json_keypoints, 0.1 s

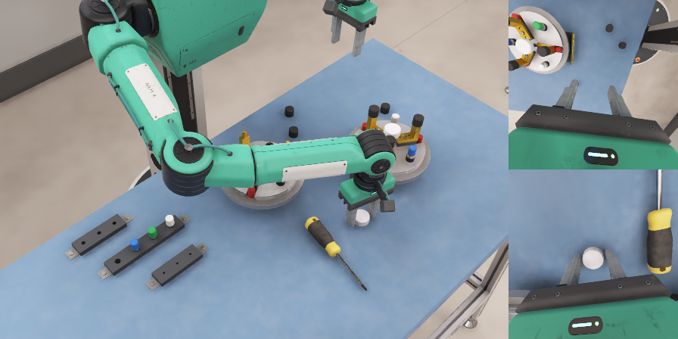R 658 -12 15, 1 0 -100, -26 -97 0, 45. L 395 182 246, 0 -1 -100, -100 0 0, 56. Base. Camera 1135 -741 1116, -50 43 -75, 66 75 0
{"right": {"points": [657.3, -11.8, 134.7, 666.7, 19.7, 14.8, 650.0, -43.5, 14.7]}, "left": {"points": [395.1, 183.2, 365.9, 357.3, 181.9, 245.8, 433.6, 181.9, 246.0]}, "base": [0.0, 0.0, 0.000]}

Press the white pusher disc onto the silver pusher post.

{"right": {"points": [657.7, -11.5, 134.8, 661.3, -1.7, 14.9, 656.1, -21.3, 14.8]}, "left": {"points": [395.2, 183.1, 365.9, 357.3, 181.9, 245.8, 433.6, 182.0, 246.0]}, "base": [0.1, -0.2, 0.000]}
